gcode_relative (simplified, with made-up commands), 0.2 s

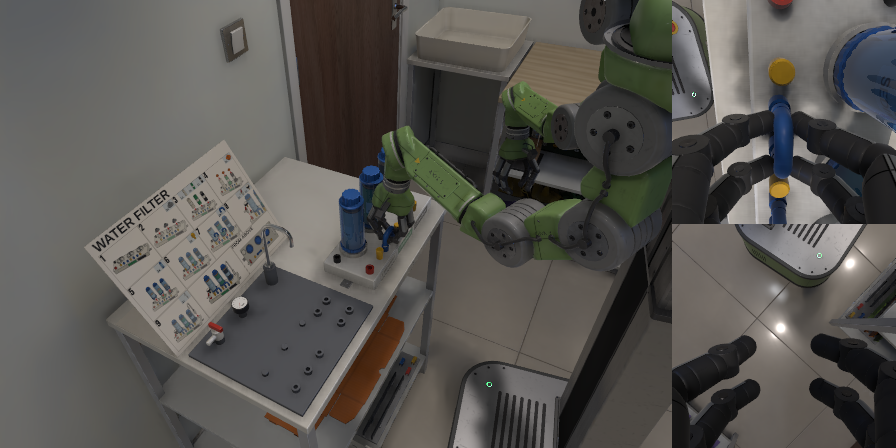R 188 -426 -4, -15 21 -96, 83 56 0, 38, tips 18 -27 147, 18 27 146, -18 27 147, -18 -27 147. L 462 -49 73, 10 -2 -99, 98 -17 11, 7, tips 18 10 145, 18 -13 146, -18 -13 146, -18 10 145. Base. Camera 225 837 912, 29 -69 -66, -94 -34 -5

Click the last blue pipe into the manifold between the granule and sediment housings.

T1 G91 G1 X0.0 Y0.0 Z0.0 A0.0 B0.0 C0.0 S37.9
T2 G91 G1 X-0.6 Y-0.2 Z-4.8 A0.0 B0.0 C0.0 S0.0
